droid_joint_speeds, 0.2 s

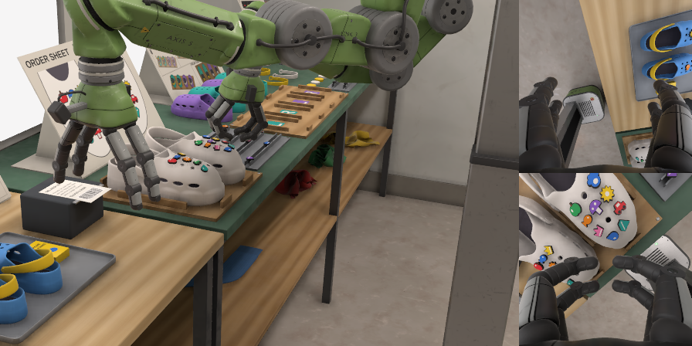R joints -33 -13 45 82 128 132 -58, 436 19 117, 16 3 -99, -73 -67 -14, 17, tips 18 -16 130, 18 17 131, -18 16 131, -18 -16 130. L joints 50 15 69 23 128 138 -117, 414 593 228, 0 -1 -100, 97 -26 0, 126, tips 18 74 147, 18 -74 147, -18 -74 147, -18 74 147. Torso joints 788. Base. Camera -87 1449 626, 28 -89 -36, -95 -32 4

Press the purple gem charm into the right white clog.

[0.69, -0.31, 0.33, -0.02, 0.08, 0.35, -1.04, 0.87, 0.000, 0.000, 0.000, 0.000, 0.000, 0.000, 0.000, 0.000, 0.000, 0.000, 0.000, 0.000, 0.00, -0.01, 0.01, 0.00, 0.00, 0.00, 0.00, 0.00, 0.000, 0.000, 0.000, 0.000, 0.000, 0.000, 0.000, 0.000, 0.000, 0.000, 0.000, 0.000, 0.000, 0.000, 0.000, 0.00]
